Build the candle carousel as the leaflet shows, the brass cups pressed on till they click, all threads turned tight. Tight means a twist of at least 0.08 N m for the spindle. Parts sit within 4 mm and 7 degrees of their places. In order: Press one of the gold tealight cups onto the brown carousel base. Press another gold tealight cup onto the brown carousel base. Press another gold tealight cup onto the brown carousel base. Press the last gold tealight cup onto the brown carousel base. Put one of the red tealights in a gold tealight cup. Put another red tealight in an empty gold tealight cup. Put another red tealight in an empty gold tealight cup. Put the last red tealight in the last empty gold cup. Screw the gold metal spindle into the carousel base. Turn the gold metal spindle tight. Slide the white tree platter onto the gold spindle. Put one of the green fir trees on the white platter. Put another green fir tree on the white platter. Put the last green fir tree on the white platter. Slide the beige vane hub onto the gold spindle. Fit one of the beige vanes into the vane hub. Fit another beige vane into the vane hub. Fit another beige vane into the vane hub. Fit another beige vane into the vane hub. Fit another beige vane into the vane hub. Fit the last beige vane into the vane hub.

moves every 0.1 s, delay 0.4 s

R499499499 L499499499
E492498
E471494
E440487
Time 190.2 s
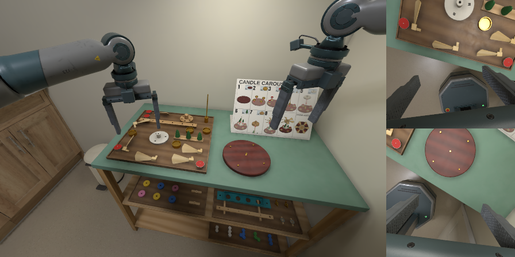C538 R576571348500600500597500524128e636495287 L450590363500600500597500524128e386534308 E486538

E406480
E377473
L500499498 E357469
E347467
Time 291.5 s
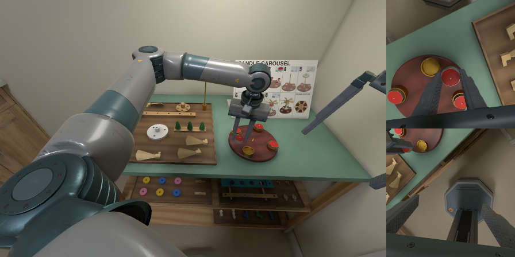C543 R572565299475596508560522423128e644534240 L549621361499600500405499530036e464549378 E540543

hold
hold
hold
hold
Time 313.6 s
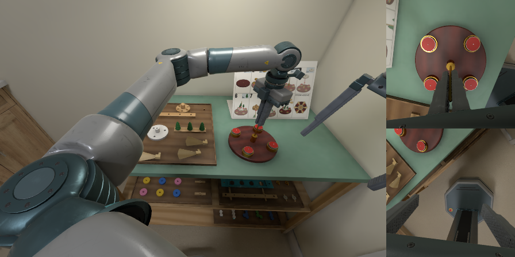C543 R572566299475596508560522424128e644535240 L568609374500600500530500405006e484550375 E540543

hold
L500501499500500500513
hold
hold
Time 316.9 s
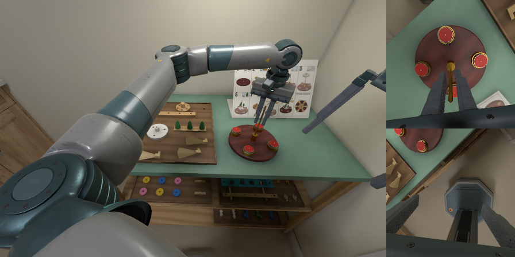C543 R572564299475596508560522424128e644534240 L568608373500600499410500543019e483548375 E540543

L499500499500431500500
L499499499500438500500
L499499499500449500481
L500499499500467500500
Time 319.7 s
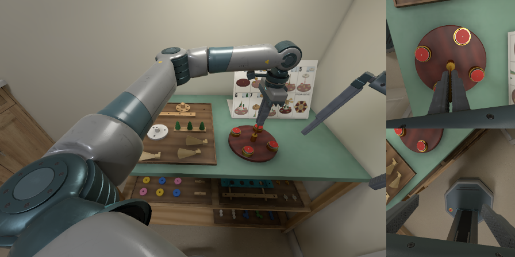C543 R572565299475596508560522424128e644535240 L568609374500600500512500599006e483550375 E540543

L499500499500571500500
L499500499500571500500
L500500499500571500500
L500500499500571500500
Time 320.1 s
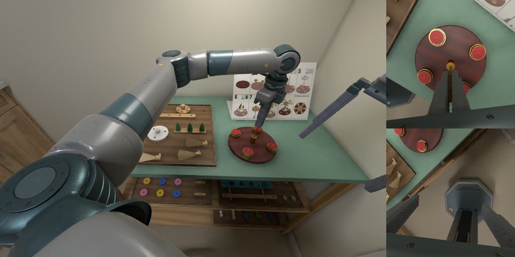C543 R572567299475596508560522423128e644536240 L568611374500600500581500559006e484551375 E540543

L500500499500570500500
L500500499500570500500
L500500499500569500500
L500501499500562500500
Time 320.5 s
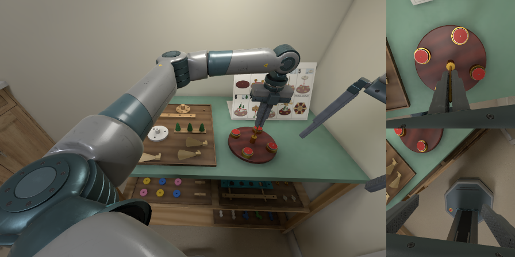C543 R572567299475596508560522423128e644536240 L568611374500600500598500481006e483552375 E540543

L500501499500551500500
L500500499500533500500
hold
hold
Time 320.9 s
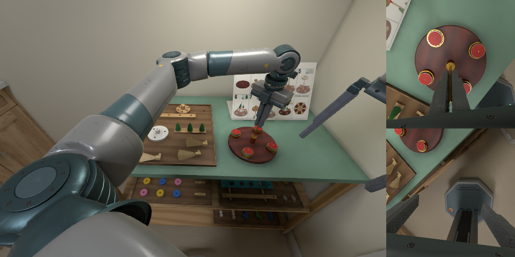C543 R572567299475596508560522424128e644536240 L568611374500600500554500416006e484552375 E540543

hold
hold
L500500499500500500530
hold
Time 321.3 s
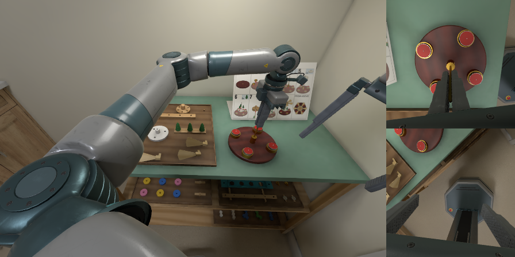C543 R572567299475596508560522424128e644536240 L568611374500600500510500401006e484552375 E540543

hold
L499499499
L499499498500498500500
L499499499500493500500
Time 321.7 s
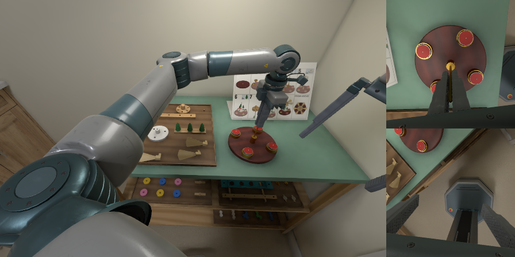C543 R572567299475596508560522424128e644536240 L568611374500600500509500400020e484552375 E540543

L499499499499485501500
L499499499498474503500
L499499498497465505500
L499499498497459506500
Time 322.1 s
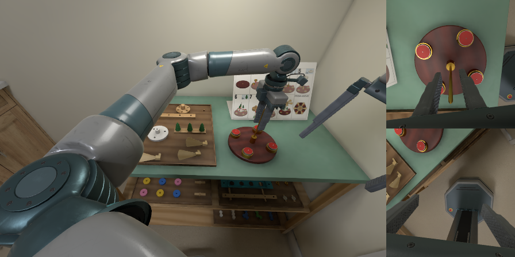C543 R572567299475596508560522424128e644536240 L568611374500600500510500400036e484553375 E540543

L499500499497457506500
L499500499496456505500
L499501499495456504500
L500502498495456502500
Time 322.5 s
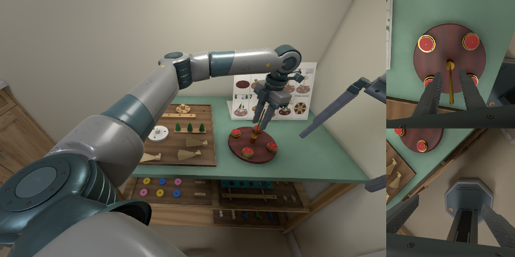C543 R572567299475596508560522424128e644536239 L568611373496600497539498408036e485553374 E540543

L500502498494456502500
L499503498493456502500
L499504498492456502500
L499506499492456502500
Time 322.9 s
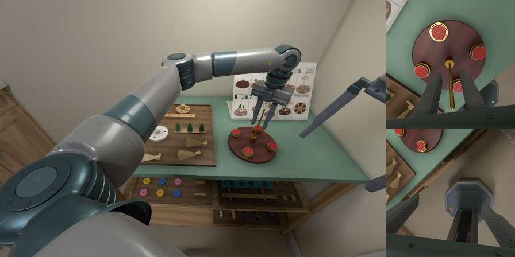C543 R572567299475596508560522424128e644536239 L568612373494599489579498439036e487553374 E540543

L500507498493456502500
L500507499495456501500
L501508499496456499500e477507505
L501510499497455497500
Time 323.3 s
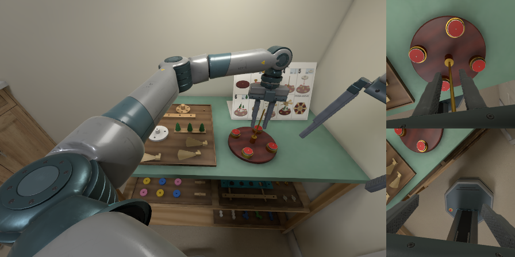C543 R572567299475596508560522424128e644536239 L568613373500598480599497486036e485556374 E540543

L500511499496455496500
L500512499494456496500
L501513499493456496500
L501515499495456498500
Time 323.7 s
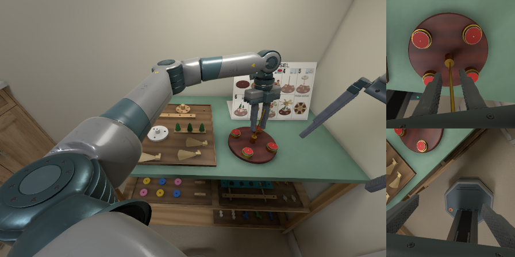C543 R572567299475596508560522424128e644536239 L569616373510597477593499537036e479559376 E540543

L500515500498456500500
L500516500500456502500
L500516500501455502500
L500517500501455500500
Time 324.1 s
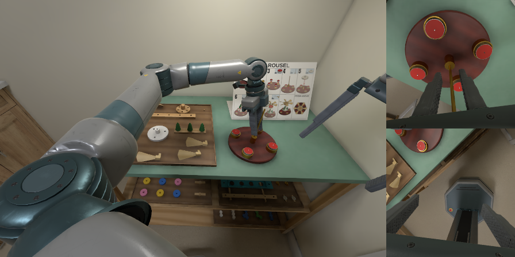C543 R572567299475596508560522424128e644536239 L569621373526595480563499578036e468562377 E540543

L500517500501455498500
L500516500501459497500
L500514500501464496500
L499511500501472497500e503507499
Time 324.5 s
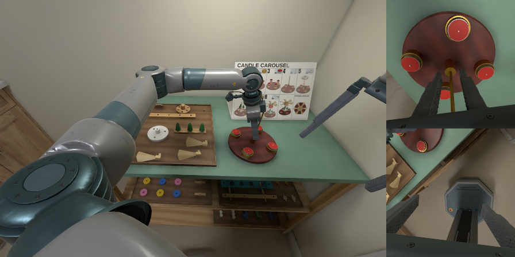C543 R572567299475596508560522424128e644536239 L569627373530595495516500599036e464564378 E540543

L499508500500480497500
L500503499500488498500
L500501499500495499492
hold
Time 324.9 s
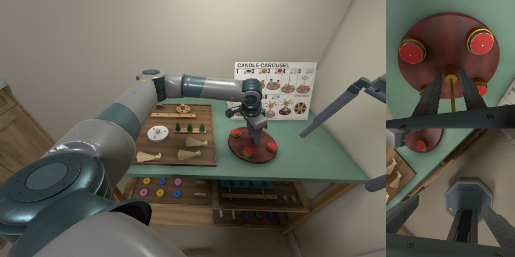C543 R572567299475596508560522423128e644536240 L569632374532594511470499595036e463567377 E540543

L500499499500500500492
L500499499
L500499499500500500492
hold
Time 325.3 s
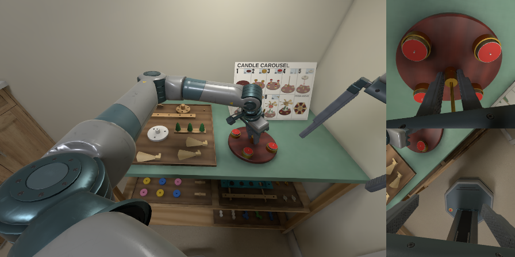C543 R572567299475596508560522424128e644536240 L569634374532593515457500590027e463569377 E540543

L500499499500501500500
L500499499500507500500
L500499499500514500500
L500499498500525500500
L500499498500534500500
L500499498500540500500
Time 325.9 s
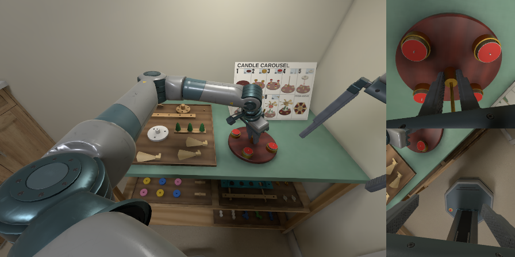C543 R572567299475596508560522424128e644536240 L569634374532593515457500590023e463569377 E540543

L500499498500543500500
L500499498500544500500
L500499498501544500500
L500499498501544500500
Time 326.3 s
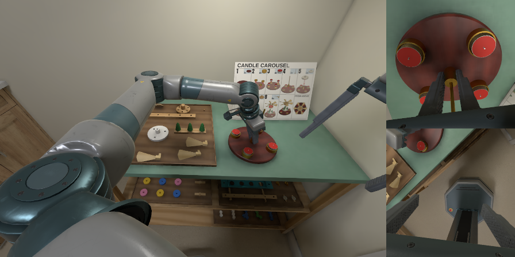C543 R572567299475596508560522424128e644536240 L569634374535593507480500598023e461569377 E540543

L499499498501544500500
L499499498501544500500
L499499498501544500500
L499499498501544500500
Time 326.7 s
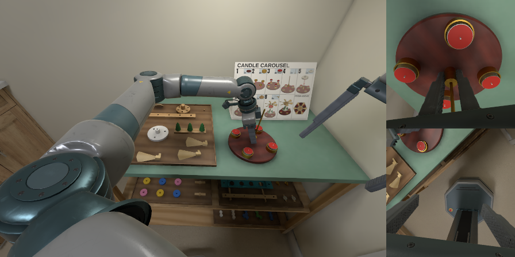C543 R572567299475596508560522423128e644536239 L569634373534593489530500595023e461569377 E540543

L499499498501544500500
L499499498501544500500
L499499498501543500500
L499499498501540500500
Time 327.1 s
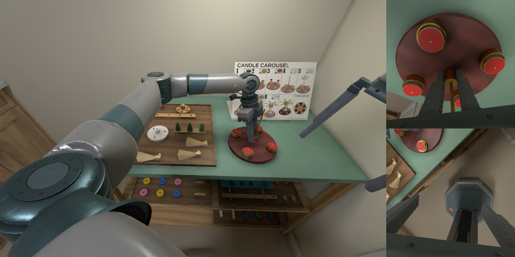C543 R572567299475596508560522423128e644536239 L569634373524593474573500568023e468569377 E540543

L499499499501536500500
L499499499500528500500
L499499499500520500500
L499499499500512500500
